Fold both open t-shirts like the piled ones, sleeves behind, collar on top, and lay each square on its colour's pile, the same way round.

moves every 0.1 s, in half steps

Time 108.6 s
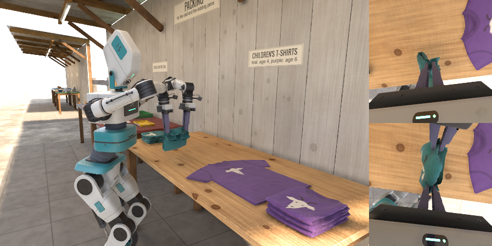C510 R472579624507600505551500414010e453512547 L499579641492600496551500414011e474508712

R520458514500480500500 L507458533500482500500
R524464511500480500500 L511464532500480500500
R528470511500480500495 L515472529500480500500
R531476509500480500500 L518476526500480500500
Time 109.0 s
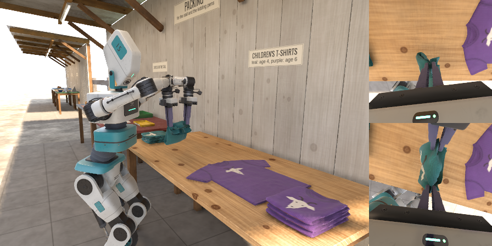C510 R477571627506600506564501423010e454510551 L502571648493600494563500423011e471506718

R535480509500480500500 L520478527502478501500
R539482510501480498500 L522480527502478501500
R539484510501480498500 L524484528500480500500
R538486512500480500500 L522488526500480500500
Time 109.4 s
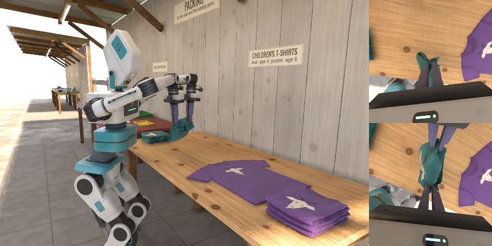C510 R485567630505600507575501434009e455511556 L506567654493600493575501434010e469505720

R536492512500482500500 L521492523501482498500
R532496510501484498500 L520494520501484498500
R525498507501488498500 L515496516500486500500
R519498505500490500500 L511498511500490500500
